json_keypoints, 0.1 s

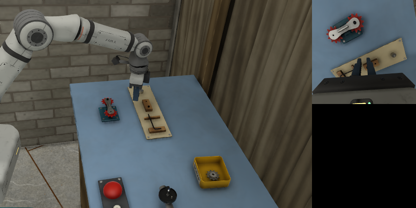R 613 244 73, 0 0 -100, 16 99 1, 15. Camera 529 -864 910, 12 78 -61, 99 -6 11
{"arm": {"points": [612.9, 243.7, 192.9, 610.7, 226.9, 72.8, 616.2, 261.5, 73.0]}}

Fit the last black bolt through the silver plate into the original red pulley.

{"arm": {"points": [641.6, 242.9, 184.6, 647.9, 226.3, 64.6, 638.1, 259.9, 64.6]}}
